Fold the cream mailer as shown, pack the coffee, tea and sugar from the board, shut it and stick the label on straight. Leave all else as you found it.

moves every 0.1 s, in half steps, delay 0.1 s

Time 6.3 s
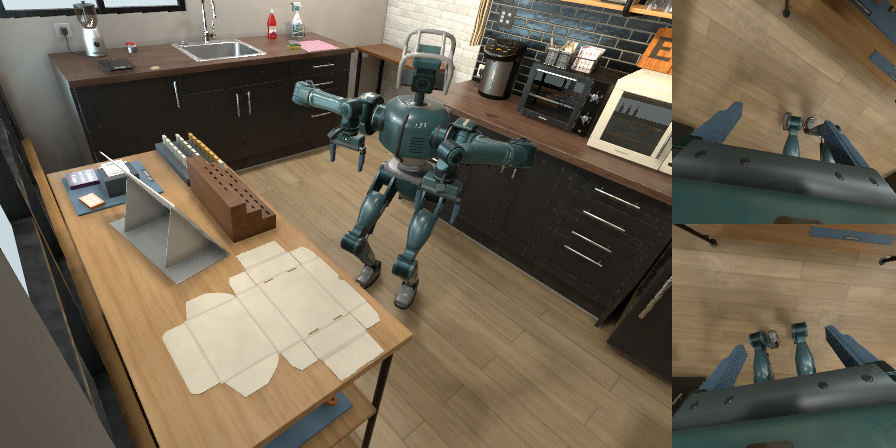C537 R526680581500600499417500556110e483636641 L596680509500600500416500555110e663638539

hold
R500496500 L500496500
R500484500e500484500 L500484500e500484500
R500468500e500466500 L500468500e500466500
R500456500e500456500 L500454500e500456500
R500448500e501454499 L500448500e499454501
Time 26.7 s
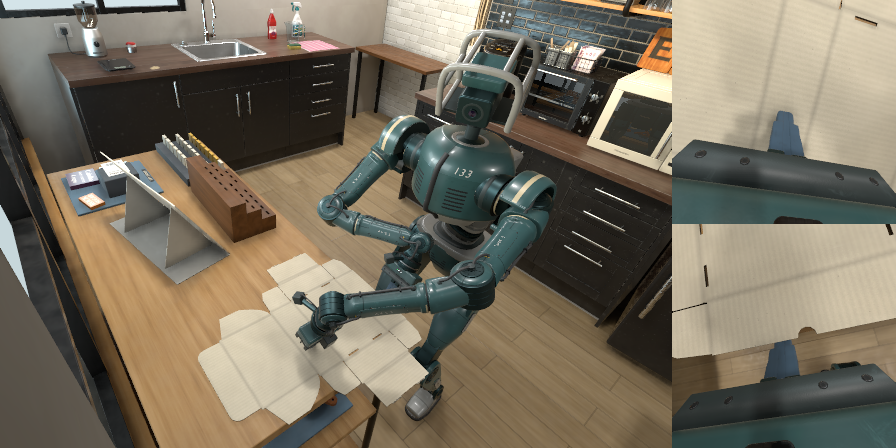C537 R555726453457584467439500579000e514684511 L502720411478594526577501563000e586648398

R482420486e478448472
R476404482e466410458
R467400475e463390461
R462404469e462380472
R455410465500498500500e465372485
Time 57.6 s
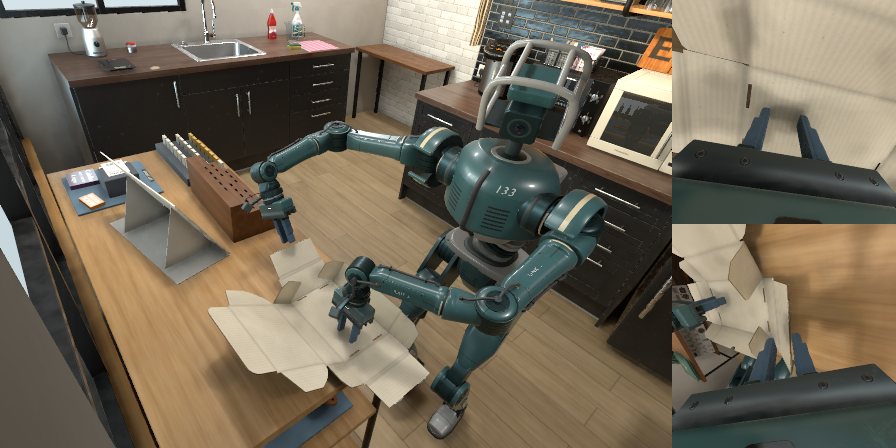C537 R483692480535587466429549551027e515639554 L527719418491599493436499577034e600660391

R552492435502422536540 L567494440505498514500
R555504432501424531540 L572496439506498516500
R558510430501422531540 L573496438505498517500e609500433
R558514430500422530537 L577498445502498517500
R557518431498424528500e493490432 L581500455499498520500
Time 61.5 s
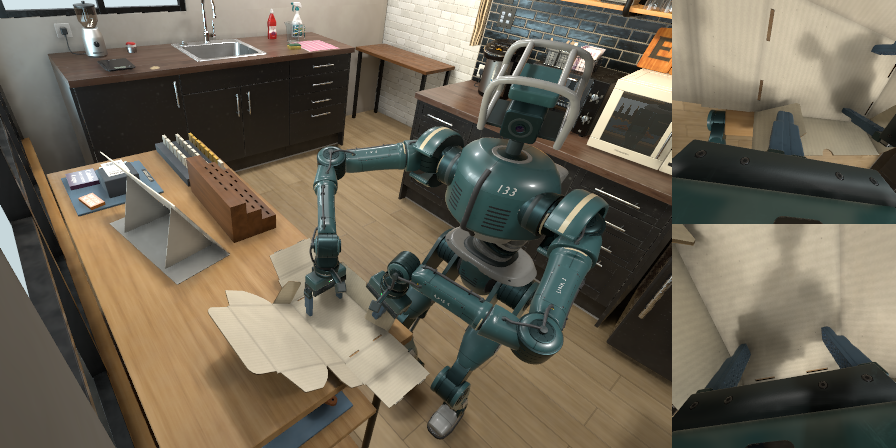C537 R511722446501600497423499436100e511647520 L545711430484597516437478575000e615663378

L507518526
L505512512
hold
hold
L492486470
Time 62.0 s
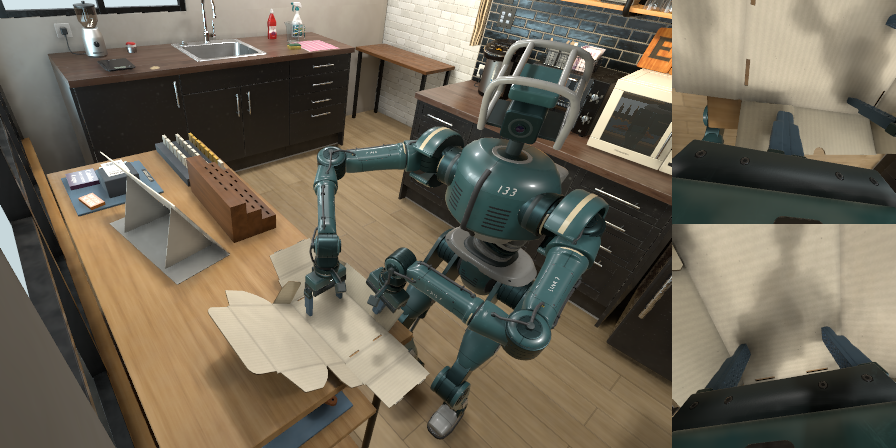C537 R511722446501600497423499436100e511647520 L547715437486598516438479575000e613665381

L488472441500498506500
L497472428500494521500
L513482430502490538500
L529494439503488546500
L536502447504488544500
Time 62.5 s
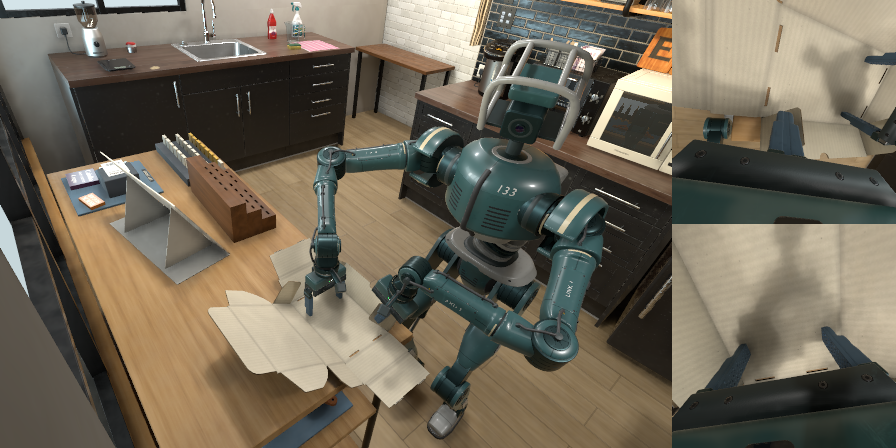C537 R511722446501600497423499436100e511647520 L547709423470594515439469572000e625663372

L519514437511494528500
L499522421518504508500e565490483
L481526410522510494500
L472526405523512490500
L460520407526512496500
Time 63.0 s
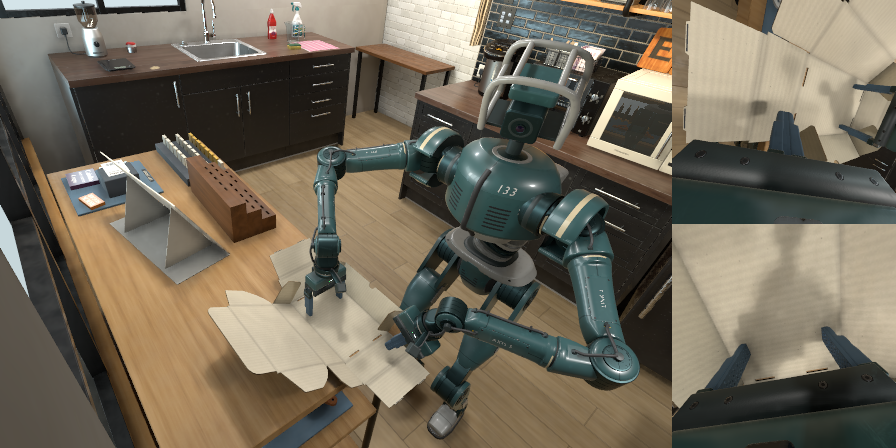C537 R511722446501600497423499436100e511647520 L551712403452584525445449566000e648664365

L452514409528510505500
L445512410528506513500
L439512413526502517500
L436512437518500514500
L434516459511500509500
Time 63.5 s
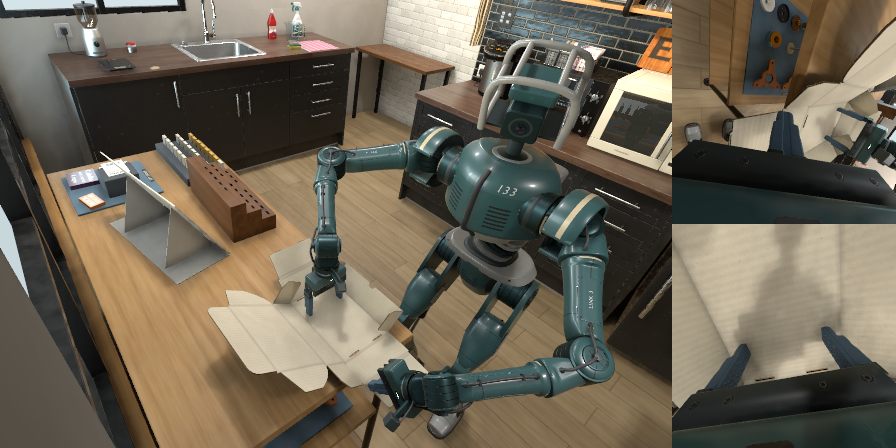C537 R511722446501600498423499436100e511647520 L538716378450572549453431555000e637669370

L439516482505500506500
L459514523
L487506557496500498500
L515488565493500495500e550500475
L524468564491498492500
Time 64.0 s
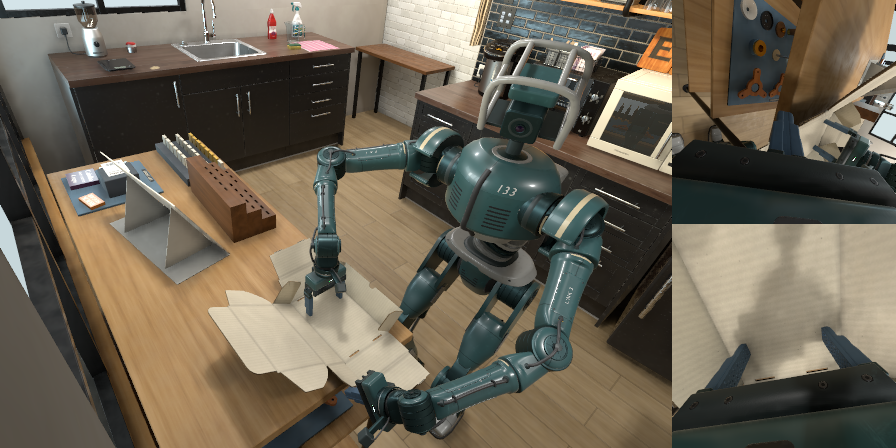C537 R511722446501600497423499436100e511647520 L526719379447567552457426552000e625671376

L517456565481498488500
R501522501 L499458568471498480500
L479470561463498474500
L466482555461498471500
L453498550467502465500
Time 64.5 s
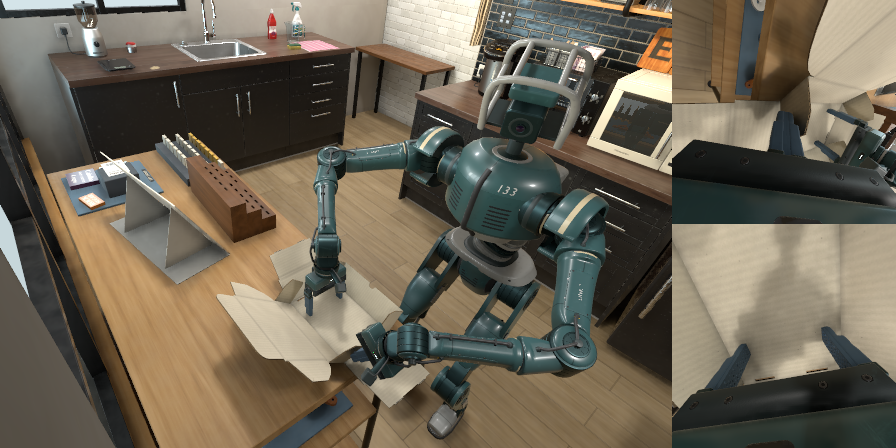C537 R511722446501600498423499436100e511647520 L528708396457583535446446565000e626661371

L445512546474504462500
L447526534485506468500
L450536523494506476500
L463536509498502486500
L470532502500502494500
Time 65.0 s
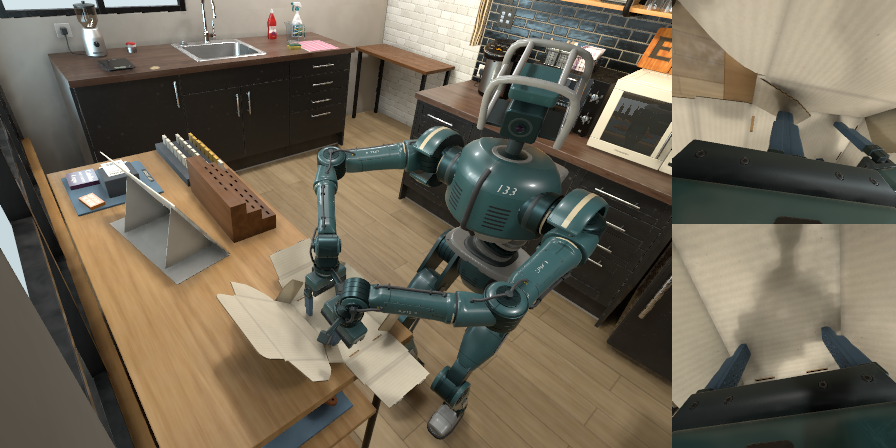C537 R511722446501600498423499436100e511647519 L515712407485597517437478575000e598653392

L482522497
hold
hold
L499506499
hold
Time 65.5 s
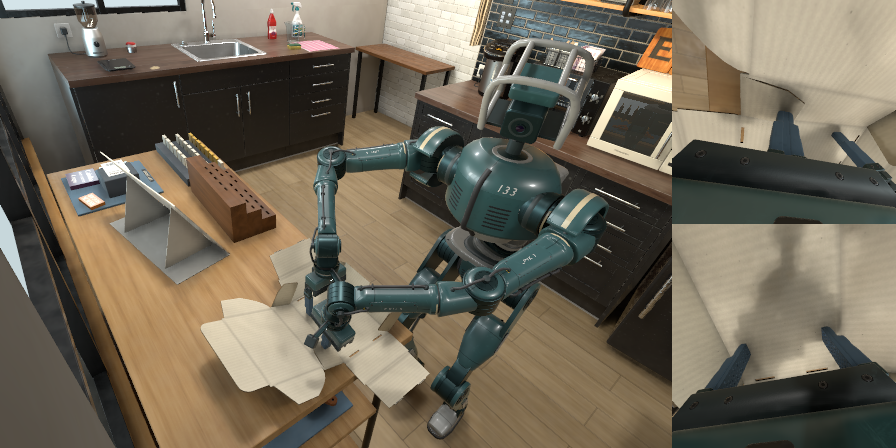C537 R511722446501600498423499436100e511647519 L512716407488598517438479575000e593654400

hold
L514484495500498503500
L532466493499498508500
L544462483502496517500e572490404
L547468477508496525500
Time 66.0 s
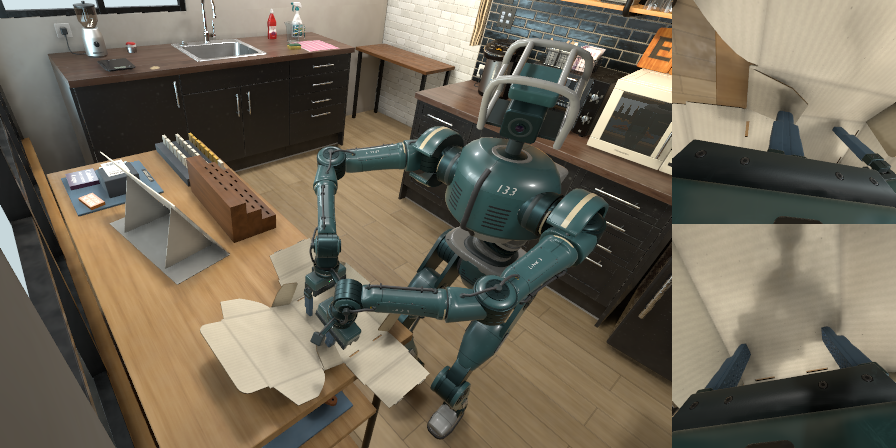C537 R511722446501600498423499436100e511647520 L515712407484597516438477575000e598654391

L546480467517496528500
L544492459524496530540
L539494457524506527540
L536494463521520521540
L535482479506542510540
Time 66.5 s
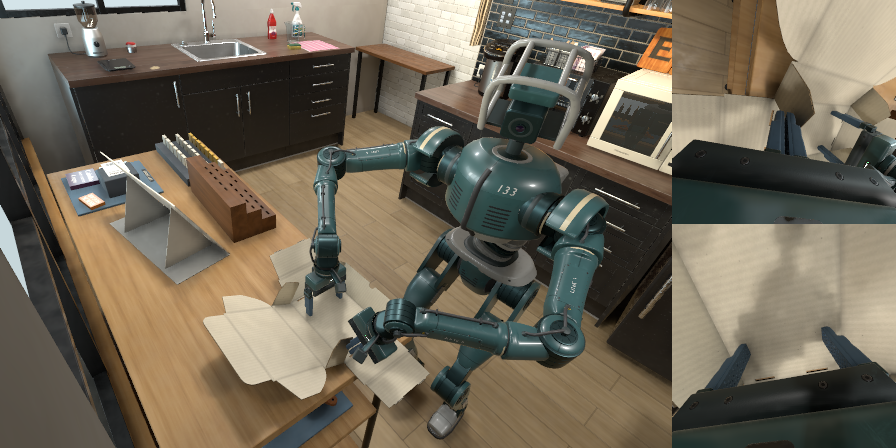C537 R511722446501600498423499436100e511647520 L528707398460587530446452569007e624658371

L537466497486564502540
L534458508475574498540e477460499
L530462513469576498540e467454502
L522470518467576499540
L511474525469578501540
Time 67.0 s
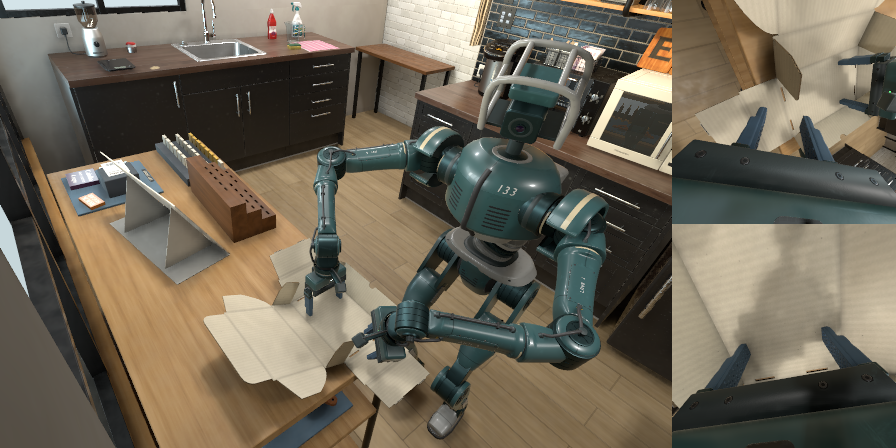C537 R511722446501600498423499436100e511647519 L538698397477590537494461592052e625653369

L502482530467576502540
L495488534467574505540
L492492536467574505500e457468524
L489492536467574505500
L491494524477552504500
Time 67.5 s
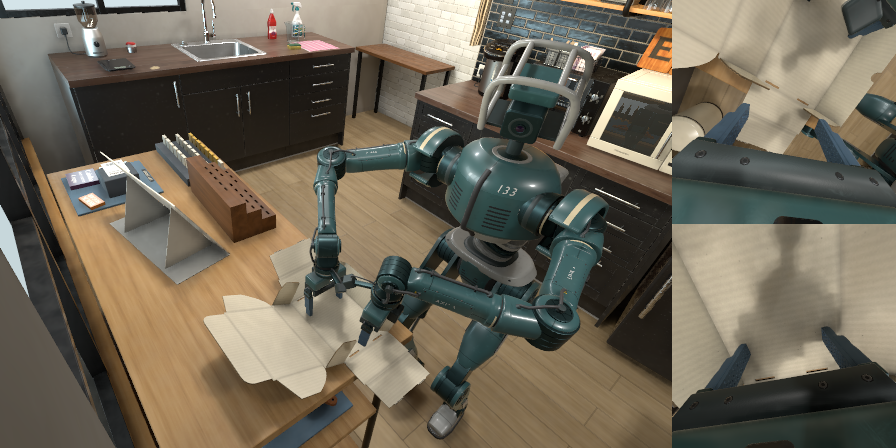C537 R511722446501600498423499436100e511647520 L539693406493599516560491580097e614645374

L495500510
hold
hold
L481508488506502492500
L465514475512504484500
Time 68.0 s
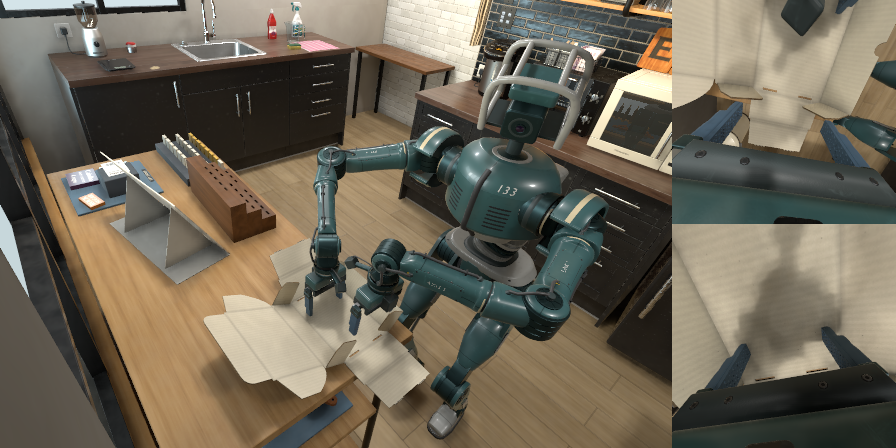C537 R511722446501600498423499436100e511647519 L538692409494600507577500564110e610642377

L461520471514504482500
L467524475512502487500
L480528486
L492530497
L509518508497500503500
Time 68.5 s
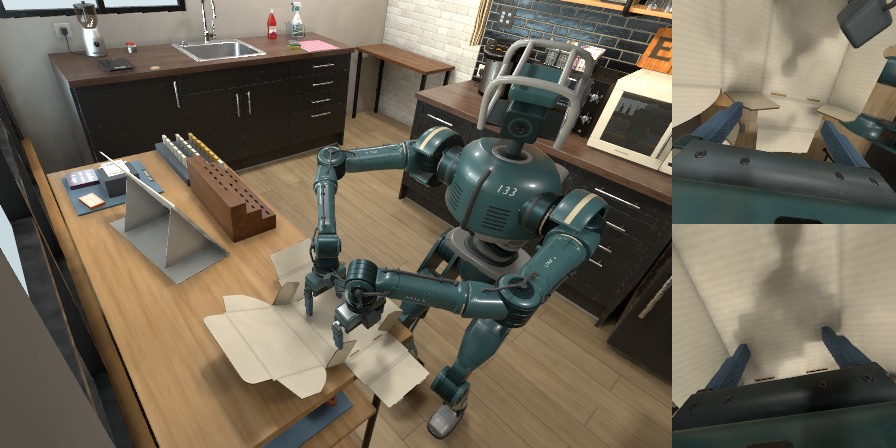C537 R511722446501600498423499436100e511647520 L530697404507598517577485561110e601645386

L520506517496500504500
L527506521
L528506523500500500500
L528508523503500497500e519500483
L527508521503500495500
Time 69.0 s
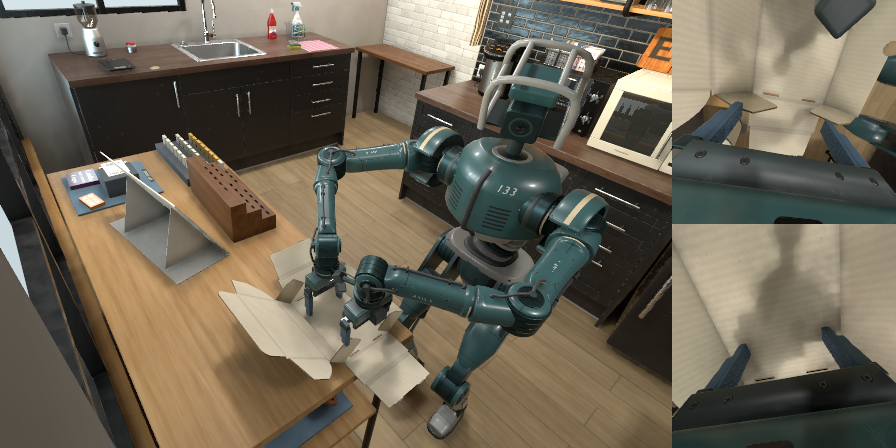C537 R511722446501600498423499436100e511647519 L536698408503599514578489562110e606647381

L527510521506500492500
L526512520506500492500
L516518512497500503500
L507522505489500512500
L499520499
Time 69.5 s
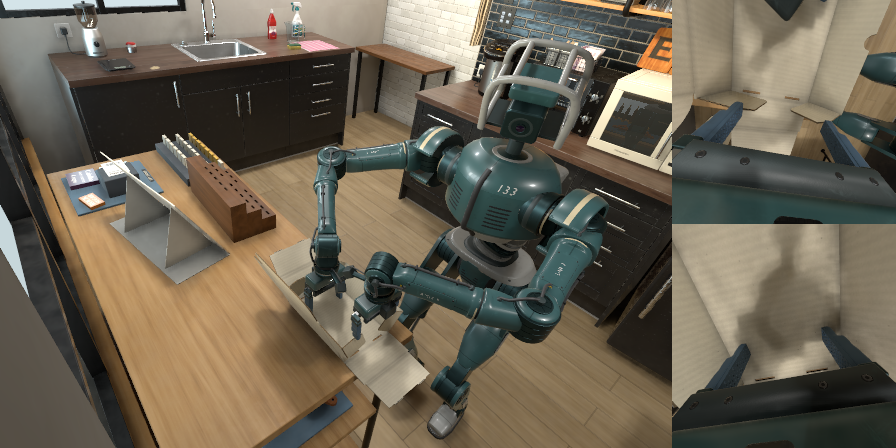C537 R511722446501600498423499436100e511647519 L542700413504599514578488561109e609647378

L495516497501500499482
L492518497505498493500
L492522497505498493465
L492524497503498495500
L490524495502496496469
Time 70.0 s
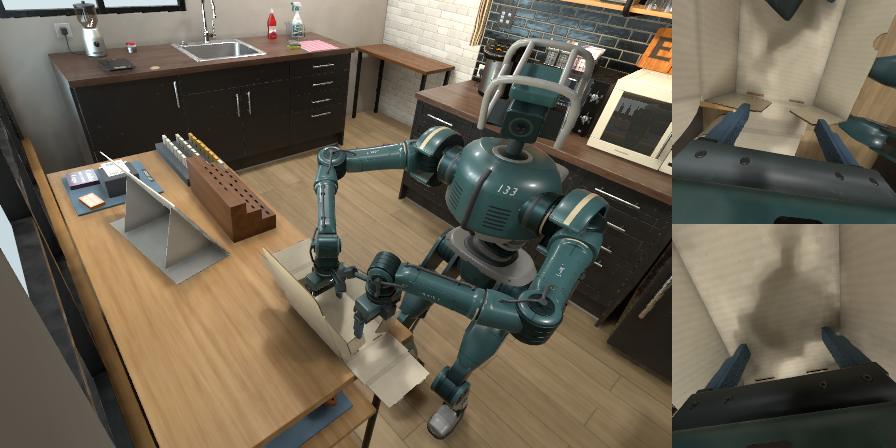C537 R511722446501600498423499436100e511647519 L541701413501599512578492562085e609648378

L492526494497496500500
L492526494496498504474
L493528493494500508500
R501516504500502497460 L495528494492500509479
R502492506500502497460 L498530494494500505500
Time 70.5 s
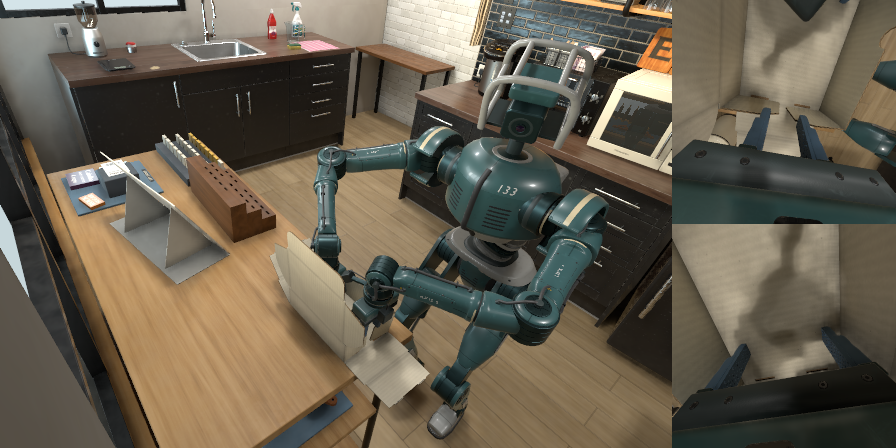C537 R511722446501600498423499436100e511647519 L539705412497599510577496564035e609649378

R502458509500504497460 L499528496
R497420505499504499460
R491402508497502497460
R485400513497506497460
R479408521499514493460e498458531 Le501510501
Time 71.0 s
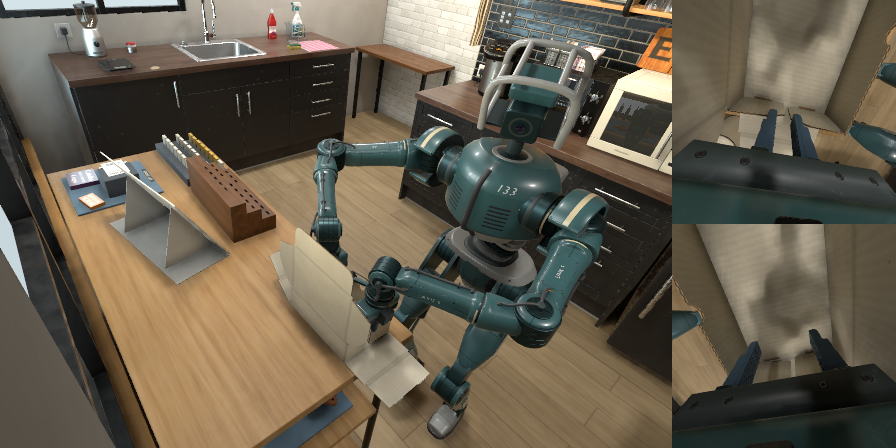C537 R511707448503600496422500438063e510641524 L538706412493600507577501564020e610650378

R462434542500534484460e501470547
R445462562500552479460
R436478573500562476464 L501524499
R437484574500566473500
R439492573500570470500
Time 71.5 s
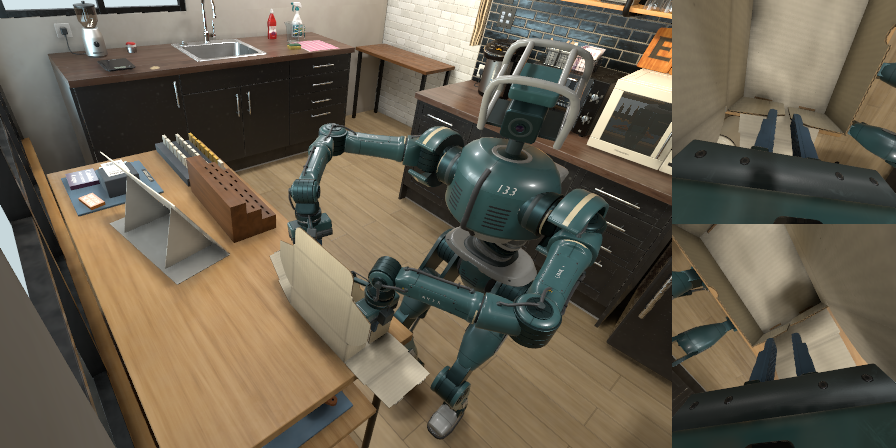C537 R500690462515599491405512470018e511635539 L538706412493600506577501564020e610650378

R441498569501572467500
R445504562498574464500e511508546
R451508557497576463500e513506545
R457514551497576460500
R460522546495570461500
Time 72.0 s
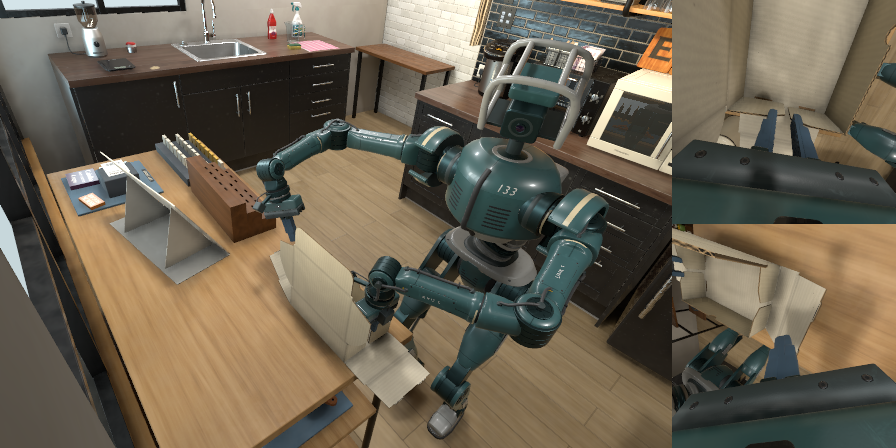C537 R485689480533590472416542534000e514637553 L538706412493600506577501564020e610650378

R464544537491552465500
R473568530486534469500
R491574508484516476500
R509564484485504486500
R528548462491500492500
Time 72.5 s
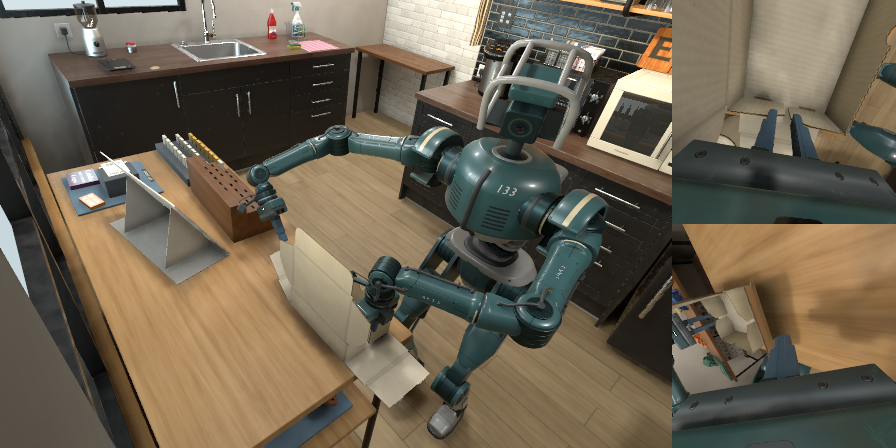C537 R478702489543573447454568557000e516646557 L538706412493600506577501564020e610650378

R537530451
R525514465e499498499
R508506488500500500500
hold
hold
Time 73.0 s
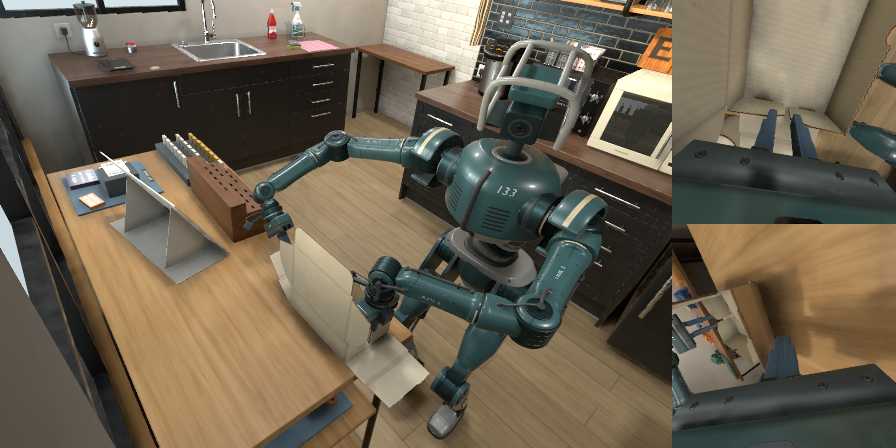C537 R484709481545569444457572554000e516649555 L538706412493600506577501564020e610650378

hold
hold
R496504498
hold
R496504498
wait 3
R508486479503500503500
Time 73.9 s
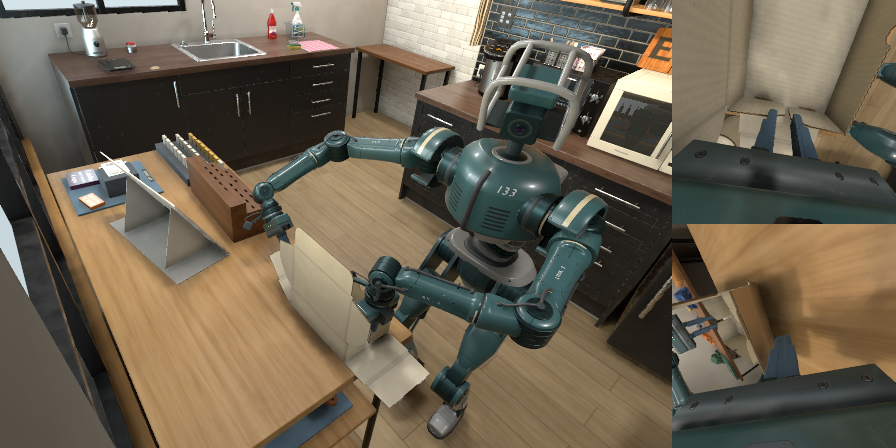C537 R484709481545569444456572554000e516649555 L538706412493600506577501564020e610650378

R518468463508498506512
R524466458515498511500
R527476458520500517540
R530484455523500520540
R533490452523500517540
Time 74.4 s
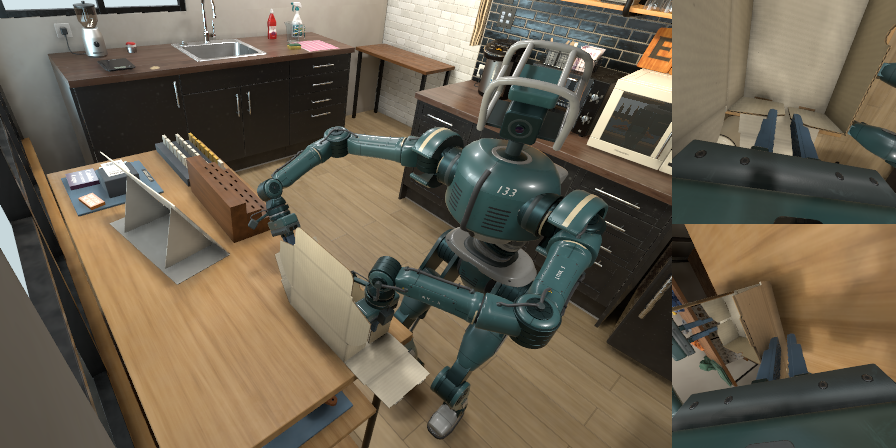C537 R489702473539578452450562561015e515644555 L538706412493600506577501564020e610650378

R537500451515500511535
R538508450e492492475
R538516450e492494473
R537520451501500501500e492504470
R531524457503502513500e494500478 L503526497
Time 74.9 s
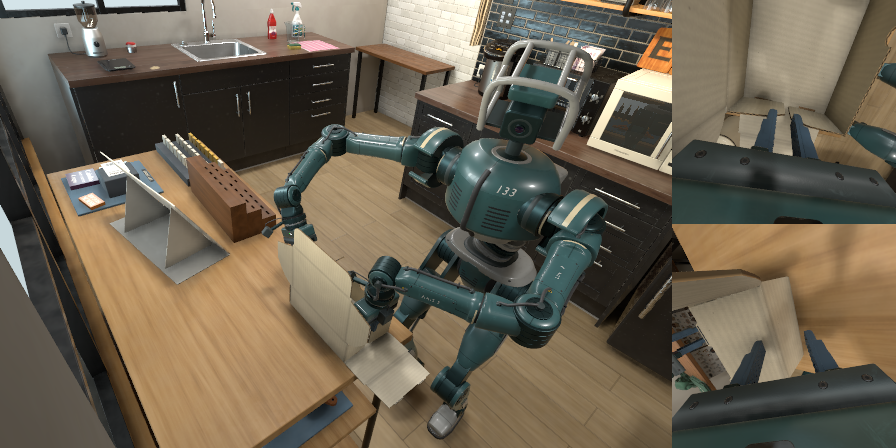C537 R499702461531587461445550567058e513641549 L538706412493600506577501564021e610650378

R520526466508506527497
R508528479512508540500
R498530489511510546500
R492530494507510550500
R492530497504508553500
